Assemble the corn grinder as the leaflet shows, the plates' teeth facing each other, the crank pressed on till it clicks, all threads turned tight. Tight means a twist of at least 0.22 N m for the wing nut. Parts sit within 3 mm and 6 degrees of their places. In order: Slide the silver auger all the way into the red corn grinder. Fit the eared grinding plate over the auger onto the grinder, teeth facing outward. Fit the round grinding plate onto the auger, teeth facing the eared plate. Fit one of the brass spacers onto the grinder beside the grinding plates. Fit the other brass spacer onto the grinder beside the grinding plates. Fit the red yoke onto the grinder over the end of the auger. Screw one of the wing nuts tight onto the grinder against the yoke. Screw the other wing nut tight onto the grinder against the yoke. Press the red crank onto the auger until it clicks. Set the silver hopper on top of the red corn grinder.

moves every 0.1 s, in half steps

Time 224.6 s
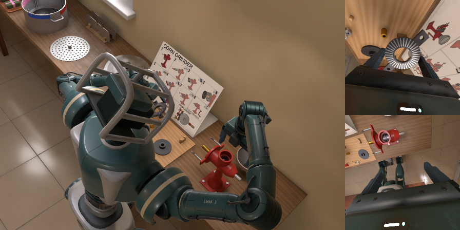C550 R578741410500600500565500424110e570688336 L518819521556581484560472575090e414778512

L545480447498522470500
L545480447497520468500
L543480447497520468500
L543480447500522470500
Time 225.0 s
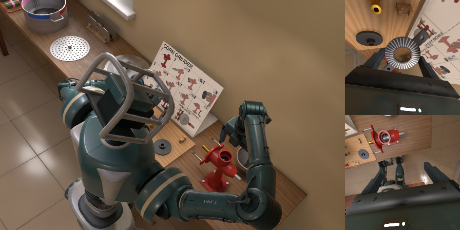C550 R578741410500600500565500424110e570688336 L527814510570566473564459565090e415784509

L542482445500522470500
L542484445497522468500
L540484445497522468500
L540482445497522468500
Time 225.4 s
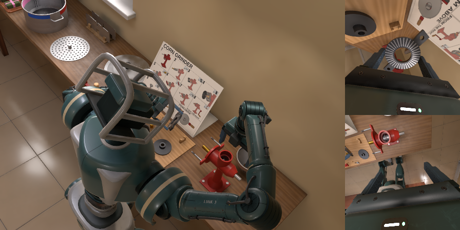C550 R578741410500600500565500424110e570688336 L537811498578548460562444555090e420792504

L540484443497522468500
L540484443500522470500
L540484445500522470500
L539482448497522468500
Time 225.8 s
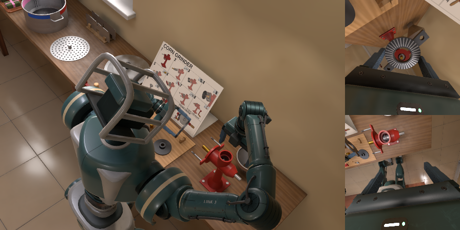C550 R578741410500600500565500424110e570688336 L546808486579530447556431545090e429800498

L538482446497522468500
L538482446498522470500
L538482446500522470500
L536484446499520468500
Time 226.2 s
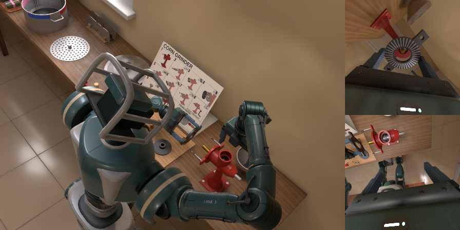C550 R578741410500600500565500424110e570688336 L554804474574511433546420538090e441807492

L537484448498520470500
L530488457497514480500
L524494470499506490500
L512498484
